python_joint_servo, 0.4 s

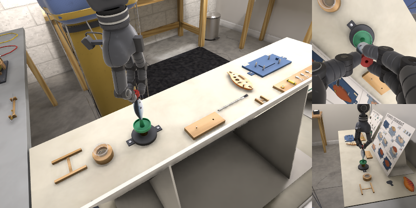R joints 103 31 -112 116 -69 6 37, 654 -87 187, -4 4 -100, -73 69 6, 4, tips 0 -15 175, 15 7 175, -15 17 178. Torso joints 827. Base. Camera 1037 -196 484, -68 30 -66, 48 87 -10
arm.servo_j([1.801, 0.534, -1.961, 2.018, -1.206, 0.107, 0.645])
arm.gripper.move(0.004)
arm.move_thumb(0.000, -0.015, 0.175)
arm.move_index(0.015, 0.007, 0.175)
arm.move_middle(-0.015, 0.017, 0.178)
torso.move(0.827)
base.move(0.000, 0.000, 0.000)

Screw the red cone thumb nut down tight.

arm.servo_j([1.760, 0.562, -1.906, 2.050, -1.231, 0.037, 1.431])
arm.gripper.move(0.000)
arm.move_thumb(0.000, 0.004, 0.166)
arm.move_index(0.015, 0.003, 0.173)
arm.move_middle(-0.015, -0.003, 0.170)
torso.move(0.828)
